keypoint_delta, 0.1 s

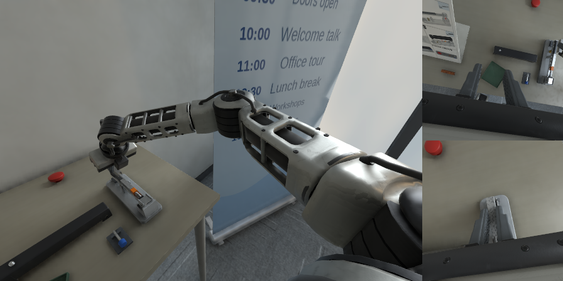R -323 364 424, -44 83 34, 62 0 79, 12. L -374 112 59, -37 88 30, 62 0 78, 36. Base. Camera 1207, 0 52 85, 100 0 0

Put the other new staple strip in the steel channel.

R501510498501498506495499498 L500500500 B500500500
